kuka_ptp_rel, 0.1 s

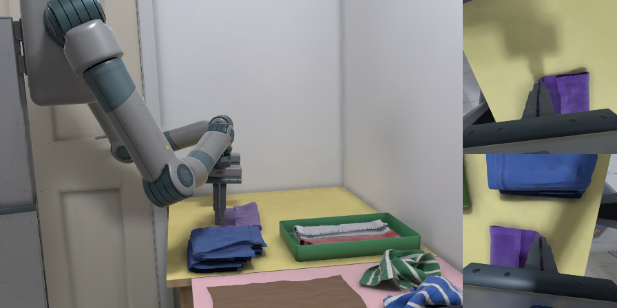R joints 21 11 -48 101 27 -107 -18, 449 -40 798, -5 2 -100, -94 34 6, 4. L joints 21 14 -30 95 24 -108 -77, 523 168 798, -5 2 -100, 94 -33 -6, 4. Torso joints 866. Base. Camera -19 -1510 1267, 33 93 -17, 94 -34 -5

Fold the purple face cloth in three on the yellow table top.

R: PTP_REL {A1 1.48, A2 0.47, A3 0.05, A4 -0.87, A5 2.49, A6 -0.01, A7 0.11}
R: GRIP(0.0)
L: PTP_REL {A1 1.54, A2 -0.67, A3 -0.11, A4 -1.75, A5 0.36, A6 -1.05, A7 -0.15}
L: GRIP(0.0)
